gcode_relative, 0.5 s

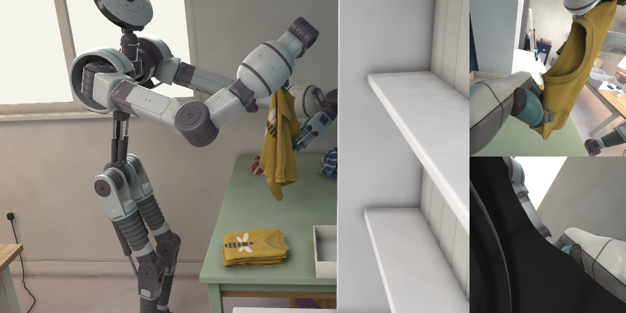R 667 -47 1312, -10 22 -97, -46 86 25, 0, tips 23 53 153, 32 70 156, 4 58 154. L 696 -8 1065, -75 -13 -65, -17 99 -1, 0, tips 21 -46 154, 29 -64 155, 5 -60 154. Base. Camera 970 -1756 1685, -27 90 -35, 96 26 -7

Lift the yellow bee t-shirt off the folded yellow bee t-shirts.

T1 G91 G1 X-30.2 Y0.3 Z-0.1 A-4.3 B-13.5 C-6.1 S0.0
T2 G91 G1 X32.6 Y12.7 Z30.2 A-1.2 B-13.8 C7.8 S0.0
